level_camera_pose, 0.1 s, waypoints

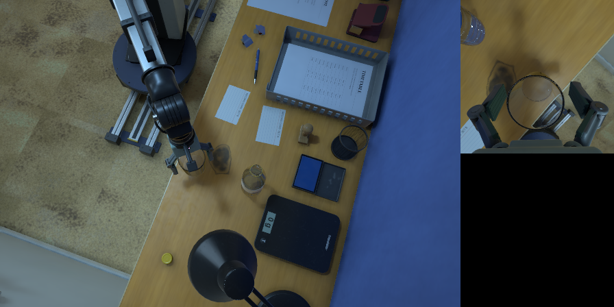R -107 959 265, 13 94 -31, -92 0 -38, 96. Base. Camera 1783, 0 95 30, 100 0 0
R473740316513594469408500462096 B500500500

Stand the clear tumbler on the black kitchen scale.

R473743312513594468408500462096
